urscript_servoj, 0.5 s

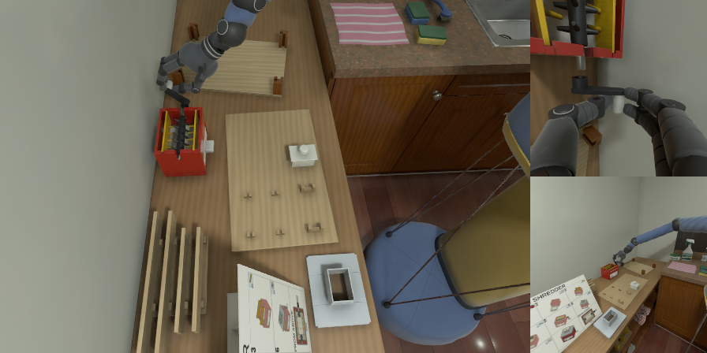R joints 94 59 -115 94 -28 -27 119, 985 -487 149, 74 -4 -67, 67 -5 74, 14, tips 0 -19 175, 15 17 177, -15 18 177. Torso joints 748. Base. Camera 802 262 843, -8 -50 -86, -99 12 2
servoj([1.6451, 1.0288, -2.0114, 1.6437, -0.4813, -0.4736, 2.0708])
rq_move(231)
set_thumb([0.000, -0.019, 0.175])
set_index([0.015, 0.017, 0.177])
set_middle([-0.015, 0.018, 0.177])
set_torso([0.748])
set_base([0.000, 0.000, 0.0000])

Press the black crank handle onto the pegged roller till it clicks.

servoj([1.6431, 1.0126, -2.0064, 1.6452, -0.4915, -0.4932, 2.0695])
rq_move(255)
set_thumb([0.000, 0.007, 0.162])
set_index([0.015, -0.004, 0.168])
set_middle([-0.015, -0.004, 0.168])
set_base([0.000, 0.000, -0.0001])
